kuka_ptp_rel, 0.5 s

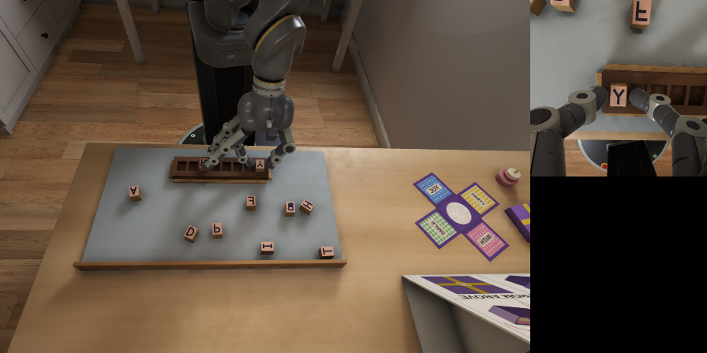R joints -65 26 -70 143 48 28 46, 440 -23 854, 21 -9 -97, -24 -97 3, 24, tips 0 -25 176, 30 117 164, 0 23 178, -30 111 167. Torso joints 695. Camera 824 -160 1406, -51 20 -84, 27 96 7

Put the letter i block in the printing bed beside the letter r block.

PTP_REL {A1 -7.40, A2 -0.38, A3 -8.96, A4 -1.19, A5 -7.66, A6 4.84, A7 4.13}
GRIP(37.8)
SET_thumb({thumb_x 0.0, thumb_y -6.1, thumb_z 0.1})
SET_index({index_x 0.0, index_y 3.4, index_z -2.5})
SET_middle({middle_x 0.0, middle_y 6.9, middle_z 0.1})
SET_ring({ring_x 0.0, ring_y 6.8, ring_z -5.9})
